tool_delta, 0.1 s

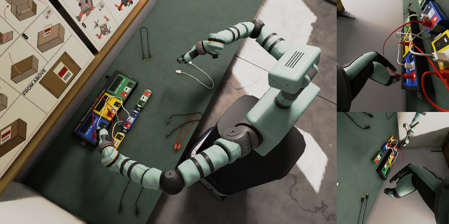R 149 1120 738, -47 77 44, -69 0 -73, 10, tips 12 23 105, 13 56 106, 6 36 62. L -235 1224 363, -56 79 24, 4 32 -95, 5, tips 12 -27 103, 13 -53 105, 6 -36 58. Base. Camera 1333, 7 93 37, 100 -8 0

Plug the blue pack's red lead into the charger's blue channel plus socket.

R500500500500500500501t499500501i500500500m500500500 L500500500500500500501t500502501i500500500m500499503 B500500500
